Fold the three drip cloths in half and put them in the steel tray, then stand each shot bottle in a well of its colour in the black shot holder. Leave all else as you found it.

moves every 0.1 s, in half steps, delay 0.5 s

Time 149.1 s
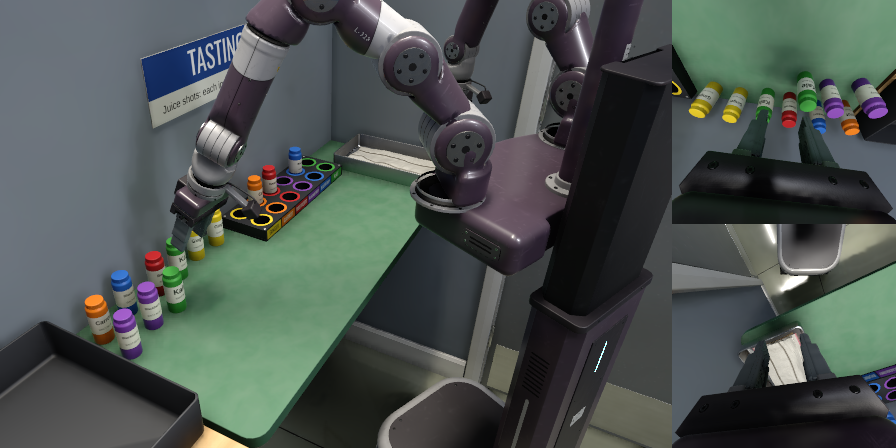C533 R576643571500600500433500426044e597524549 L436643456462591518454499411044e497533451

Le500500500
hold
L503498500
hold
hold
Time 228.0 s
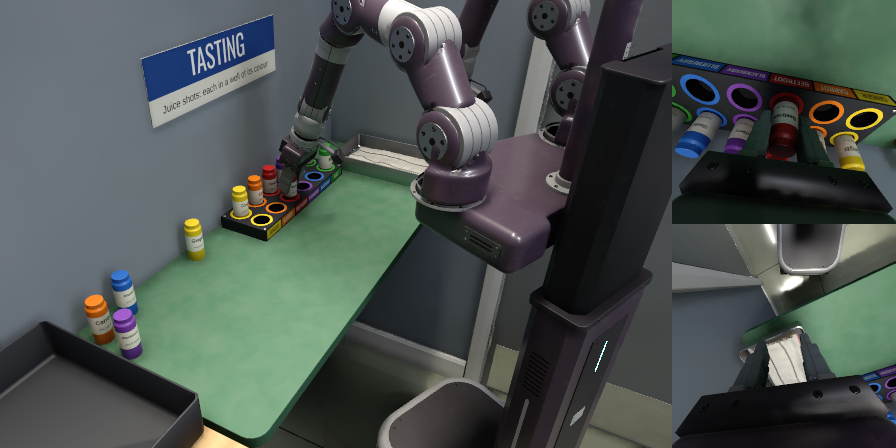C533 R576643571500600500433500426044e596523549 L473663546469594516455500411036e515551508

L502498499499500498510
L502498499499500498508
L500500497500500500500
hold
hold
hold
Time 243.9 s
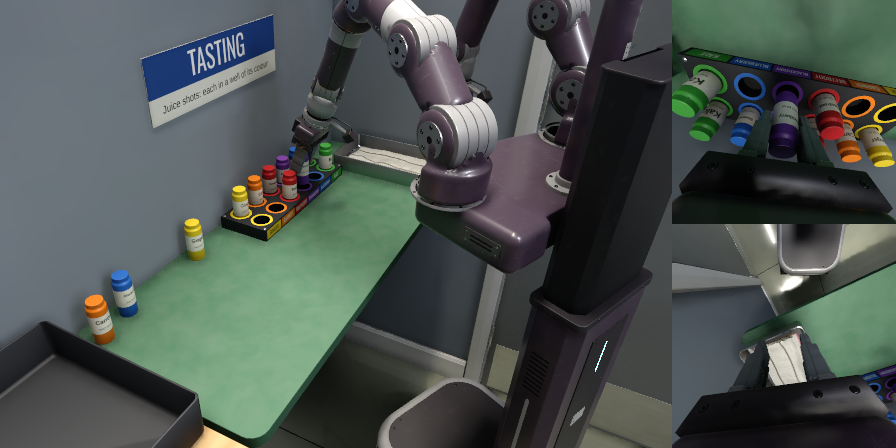C533 R576643571500600500433500426044e596523549 L480656560469594516454500411036e520547515

L502512499
L502512496
L502512496
L502510499500500500500
L502510499
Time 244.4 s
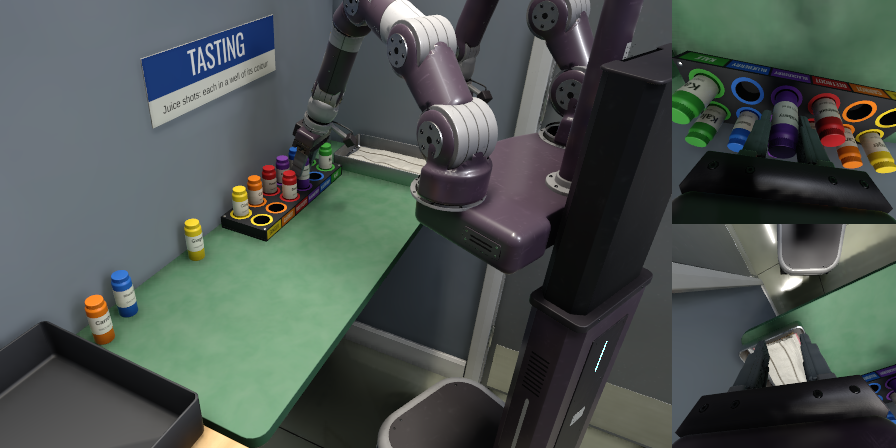C533 R576643571500600500433500426044e596523549 L481659560469594516454500411036e519548515

L502510499
L502508499
L502504499500500500500
hold
hold
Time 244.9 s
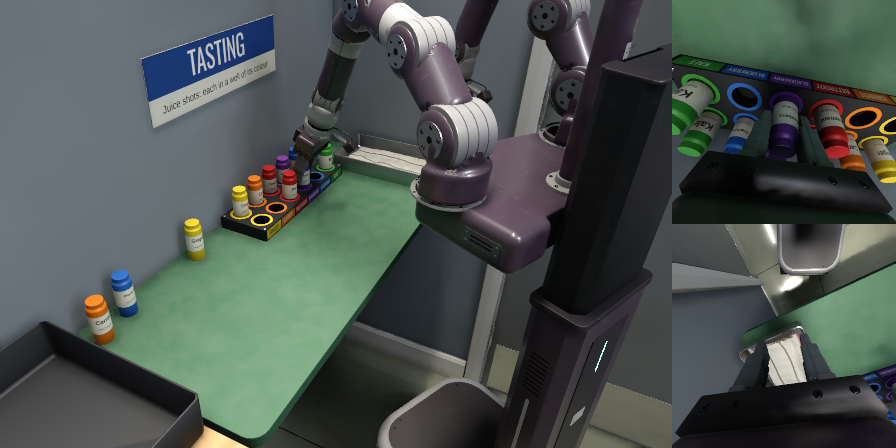C533 R576643571500600500433500426044e596523549 L481663560469594516454500411036e519551516

L500498497500500500510
L500498497500500500508
hold
hold
hold
hold
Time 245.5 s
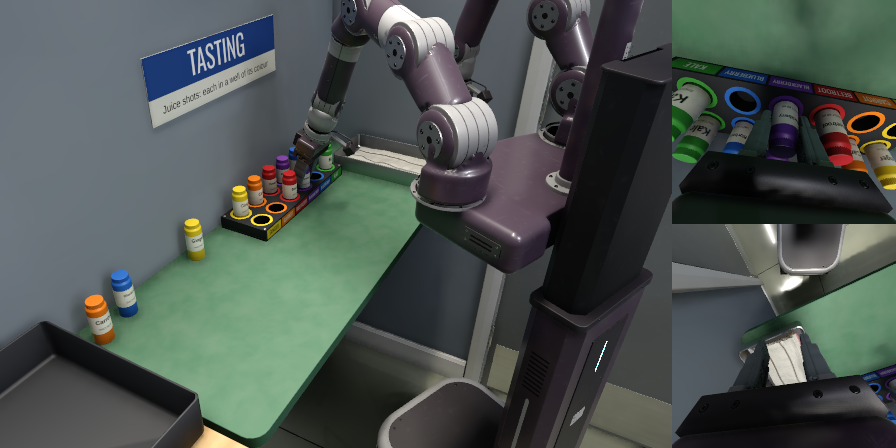C533 R576643571500600500433500426044e596523549 L481665560469594516454500411036e519553517

L502494499
L503488498
L503480498
L503470498
L505460496
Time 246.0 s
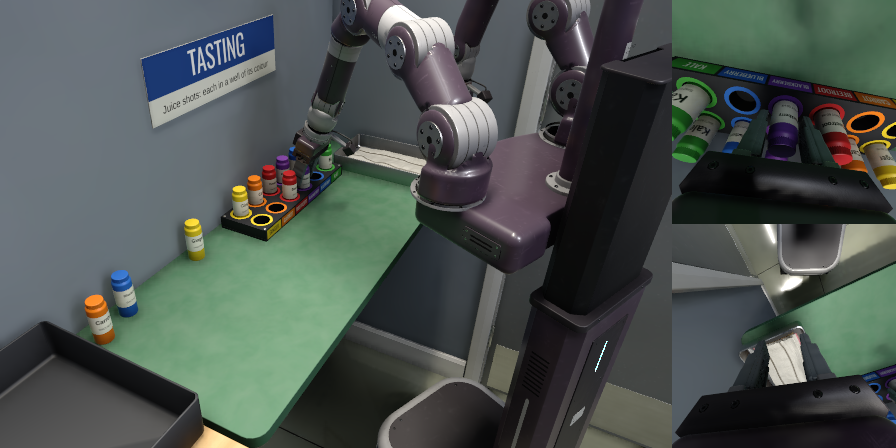C533 R576643571500600500433500426044e596523549 L481665560470594516454500411044e518553517

L504450495
L500442487
L494436479
L486450468
L476470458
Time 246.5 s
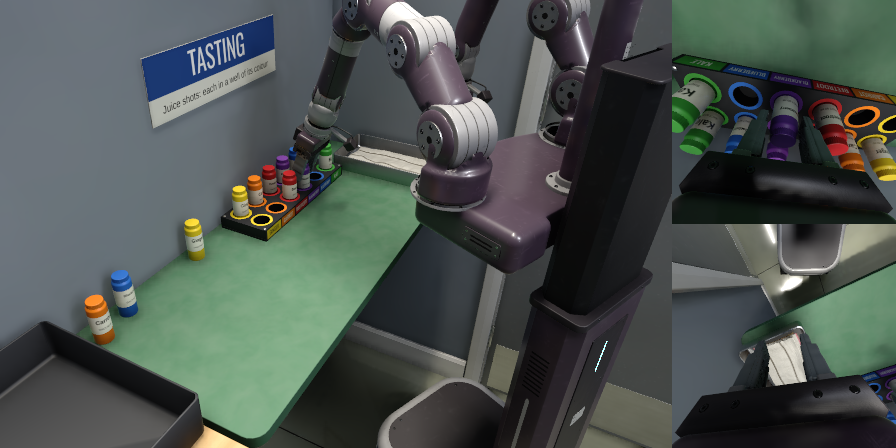C533 R576643571500600500433500426044e596523549 L481661560470594516454500411044e519550516

L461480449
L451484439
L444488432
L439490426500498503500
L435490421
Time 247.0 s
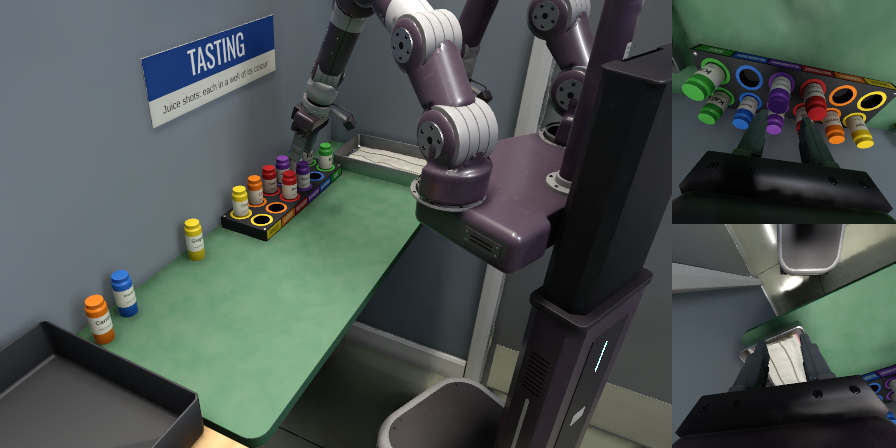C533 R576643571500600500433500426044e596523549 L480646555470594516454500411044e521539509

L434490419
L436492418
L437494417
L446496418498500501500
L451498419
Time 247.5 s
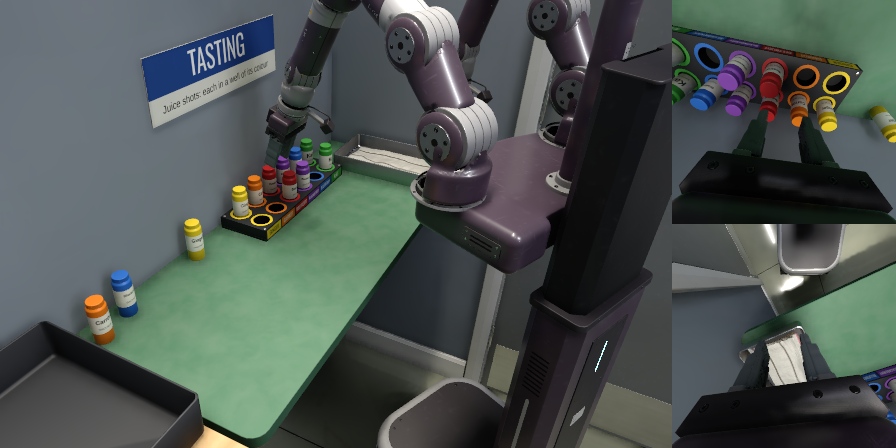C533 R576643571500600500433500426044e596523549 L466643539470594516454500411044e514534498

L455500421
L457500420
L457502417
L457502417497498502500
L459504418
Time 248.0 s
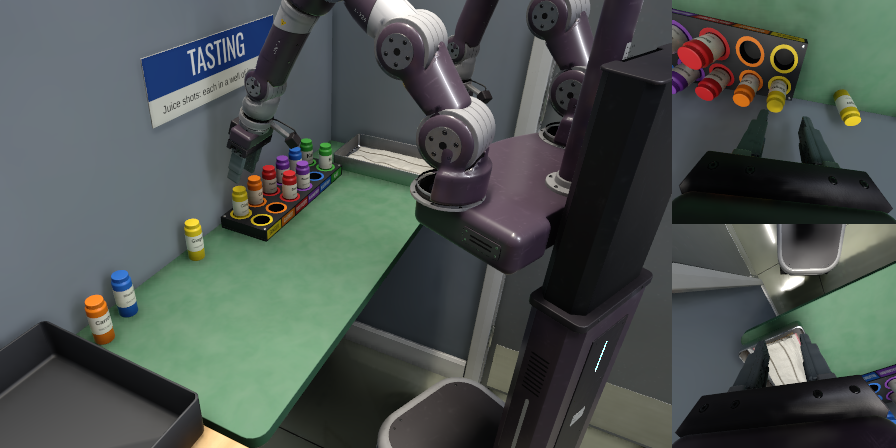C533 R576643571500600500433500426044e596523549 L450641517470594516454501411044e505533486

L459504418
L459506418
L460506420
L461506422
L461506422
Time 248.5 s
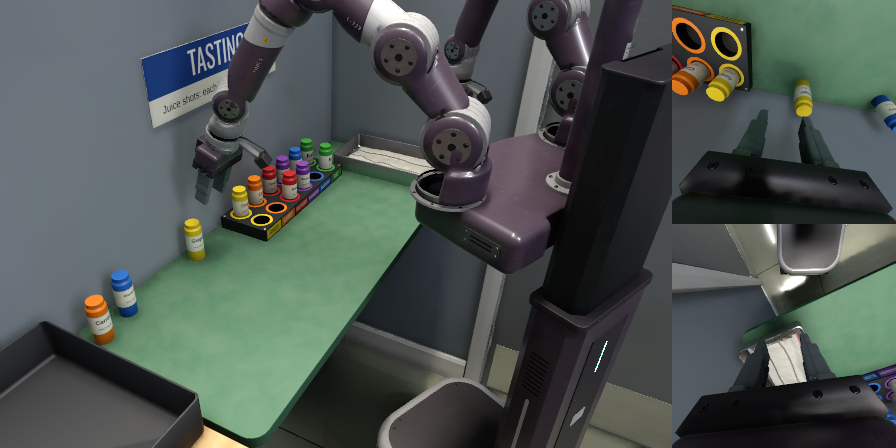C533 R576643571500600500433500426044e596523549 L437642495470594516455501411044e498534473

L462510423
L465510426
L465510431
L471508439
L477508450
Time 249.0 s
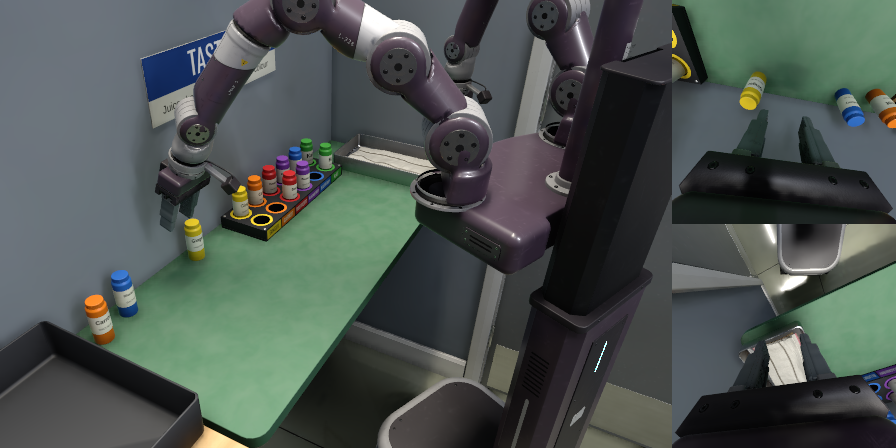C533 R576643571500600500433500426044e596523549 L425644473469594516455501411044e491540461

L480506457500500500500
L485508466
L489510476
L494506485
L497502490
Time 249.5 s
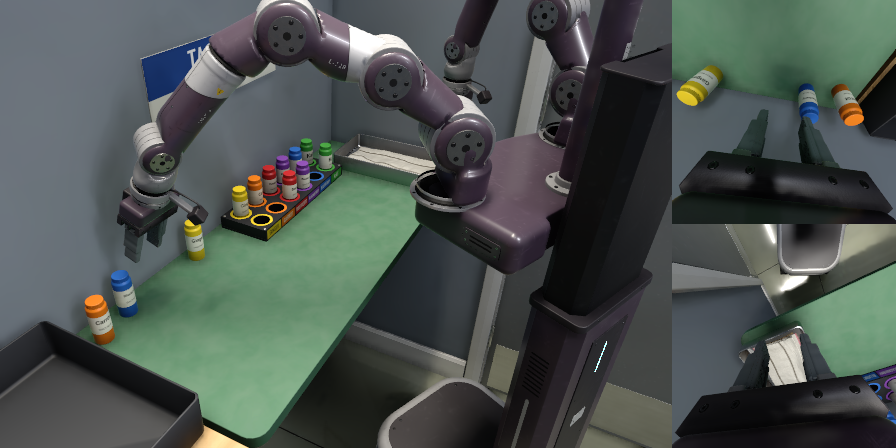C533 R576643571500600500433500426044e596523549 L415647453469594516455500411044e485548450

hold
L502498499
hold
hold
hold
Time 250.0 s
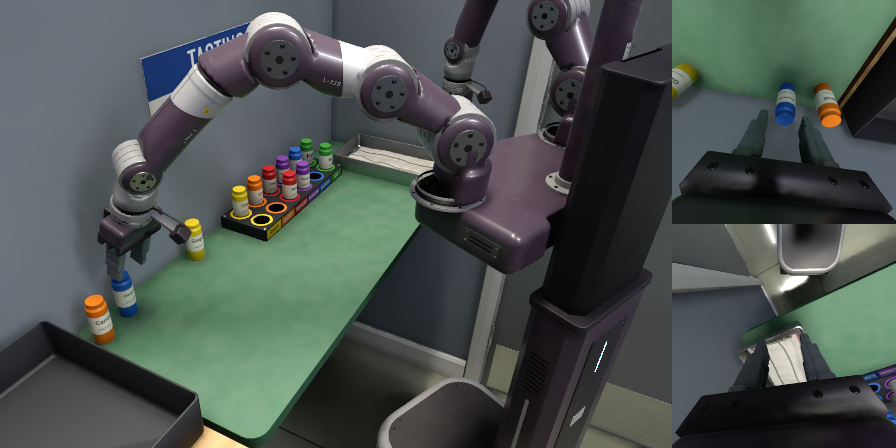C533 R576643571500600500433500426044e596523549 L410650444470594516454501411044e483554445

hold
hold
L504496502
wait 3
L502500499
L500504500
L500510503
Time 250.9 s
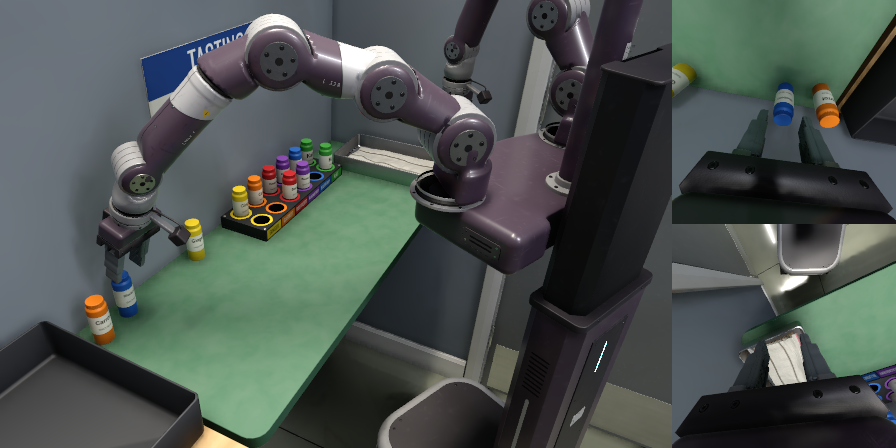C533 R576643571500600500433500426044e596523549 L410650444469594516455500411044e483554445

L498514504498500501500
L495518504
L495520504
L495518504
L495520504500500500500
L495520504
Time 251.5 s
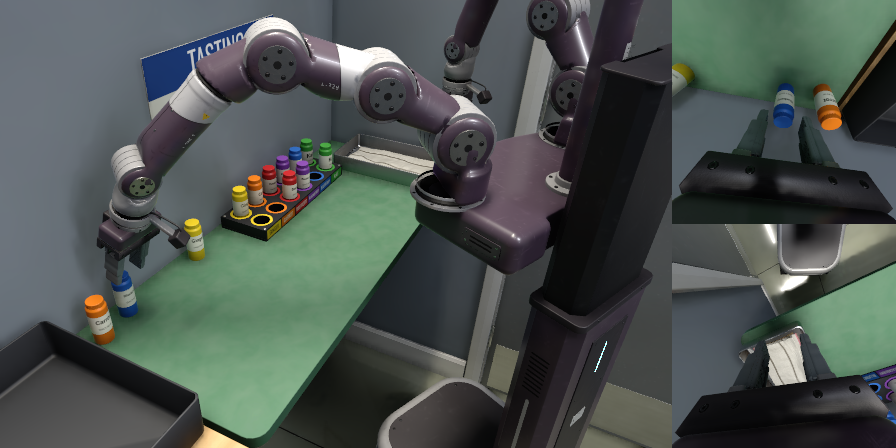C533 R576643571500600500433500426044e596523549 L410652444469594516455500411044e482555445

L495520504
L495520504
L495520504
L495518504
L497516502
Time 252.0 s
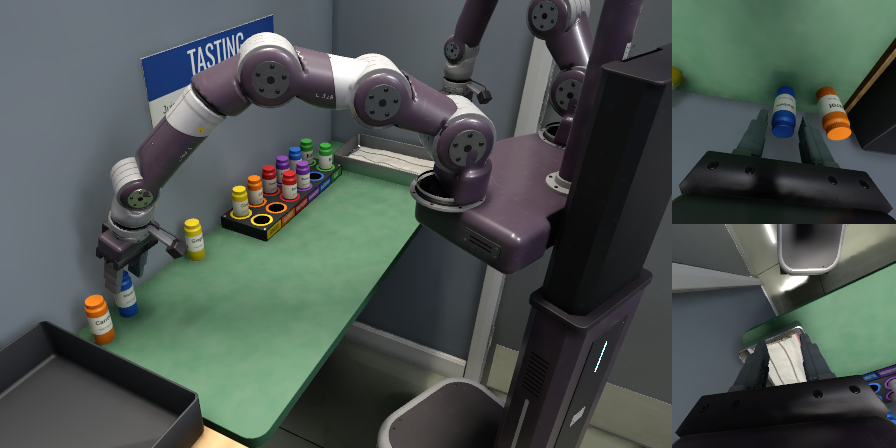C533 R576643571500600500433500426044e596523549 L408658445470594515455500411044e480561446

L498510501
L501506502
hold
hold
hold
